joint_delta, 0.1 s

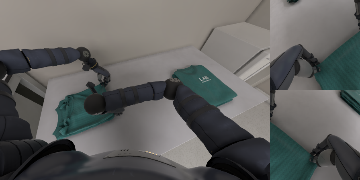R joints 69 -13 -92 104 55 -115 164, 323 154 54, -3 33 -94, 65 -71 -27, 0, tips 15 36 126, 21 52 126, 2 51 126, -13 47 122, -28 49 109. L joints 100 53 -118 91 119 -59 -40, 498 262 53, -27 18 -95, -33 91 27, 2, tips 15 -36 125, 21 -53 126, 3 -53 126, -13 -48 122, -28 -49 109. Torso joints 561. Base. Head 6 54. Camera 123 8 543, 58 6 -81, 10 -100 0

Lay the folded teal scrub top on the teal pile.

R532492505499534498505500t504540480i498479490m503489494r500500499l500500500 L517508501507508491498498t504462480i499522490m501512494r500501500l500500500 B500500500 E499500
